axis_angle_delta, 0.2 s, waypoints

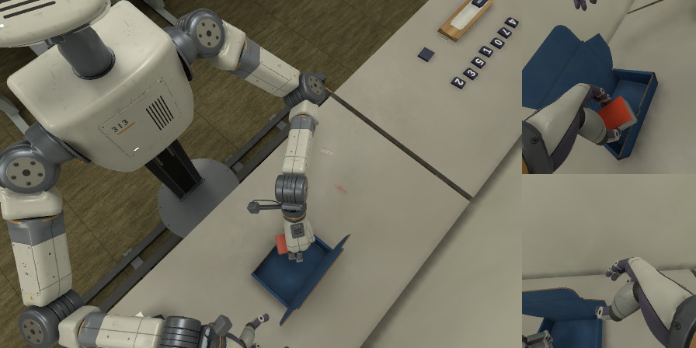R 644 -128 248, 18 68 -71, 97 -26 0, 64, tips 15 7 124, 24 86 125, 6 86 125, -10 40 66, -21 39 59. L 528 73 114, 0 0 -100, -84 55 0, 49, tips 15 -15 125, 24 -79 125, 6 -79 126, -10 -43 56, -22 -41 51. Base. Camera 550 -53 1013, -24 23 -94, 72 70 -2

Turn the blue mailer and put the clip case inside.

right position: 0.0 0.0 0.0; rotation: 0.58 0.72 -0.39 0.1; gripper: 6.4; thumb: 0.0 -0.1 0.0; middle: 0.0 0.0 0.0; ring: 0.0 0.0 -0.1; little: 0.0 0.0 0.0
left position: 2.5 -2.4 -0.1; rotation: 0.00 0.00 -1.00 9.0; gripper: 3.4; thumb: 0.1 -1.8 -0.2; index: -0.1 0.9 -0.1; middle: 0.0 0.9 -0.2; ring: 0.0 0.0 0.0; little: 0.0 0.0 0.0
base: 0.0 0.0 0.0
